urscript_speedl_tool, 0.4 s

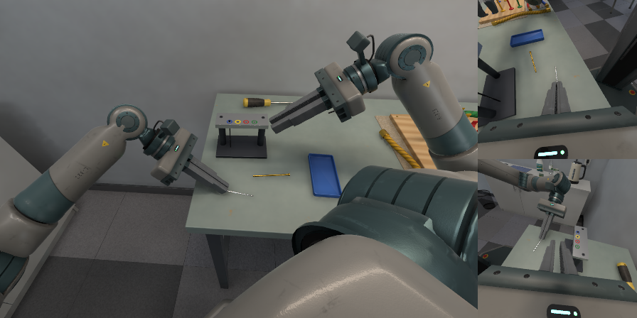R 87 326 393, -82 57 -6, -7 0 100, 13. L -42 467 316, 72 67 -16, -22 0 -98, 2. Camera 1284, 0 75 66, 100 0 0

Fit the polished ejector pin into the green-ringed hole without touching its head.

speedl(in_tool([0.000, 0.000, 0.000, 0.00, 0.00, 0.00]), a=5) # right
rq_move(230) # right
speedl(in_tool([0.026, 0.002, -0.024, 0.00, 0.00, 0.00]), a=5) # left
rq_move(255) # left
